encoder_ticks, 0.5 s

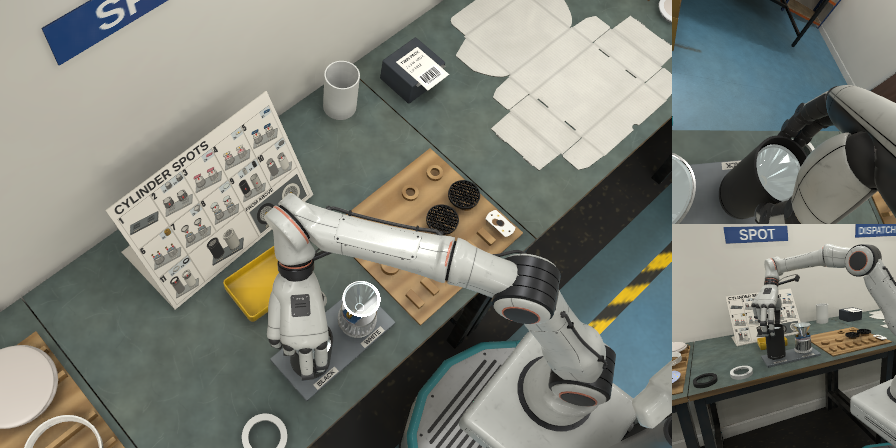R joints -24 27 68 -8 122 -153, 504 328 142, 0 0 -100, -72 69 0, 77, tips 21 17 176, 34 116 178, 9 115 177, -14 57 88, -30 56 79. Torso joints 325. Base. Camera 214 678 1566, 26 -36 -89, -76 -65 4
1772,2357,2827,1962,3436,306,77,21,17,176,34,116,178,9,115,177,-14,57,88,-30,56,79,325,0,0,2048

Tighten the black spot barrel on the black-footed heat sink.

1788,2292,2920,2072,3277,496,62,23,43,173,33,100,177,9,102,175,-15,59,81,-30,58,73,325,0,0,2048
